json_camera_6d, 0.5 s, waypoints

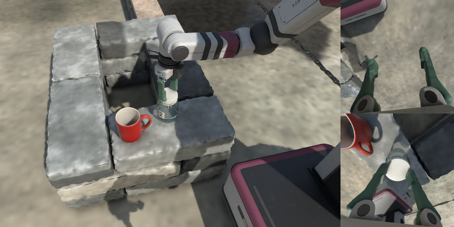R -7 -74 822, -4 64 77, 59 -60 54, 46. L 154 354 411, -3 64 77, 25 75 -62, 100. Camera 1009, 3 -64 -76
{"right": {"position": [-0.007, -0.074, 0.822], "rotation": [-0.805, -0.476, 0.354, 0.592, -0.602, 0.536], "gripper": 0.046}, "left": {"position": [0.154, 0.354, 0.411], "rotation": [0.968, -0.170, 0.184, 0.249, 0.748, -0.616], "gripper": 0.100}}

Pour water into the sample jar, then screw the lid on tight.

{"right": {"position": [-0.009, -0.073, 0.825], "rotation": [-0.781, -0.497, 0.379, 0.624, -0.586, 0.517], "gripper": 0.046}, "left": {"position": [0.152, 0.353, 0.412], "rotation": [0.968, -0.172, 0.181, 0.248, 0.745, -0.619], "gripper": 0.100}}
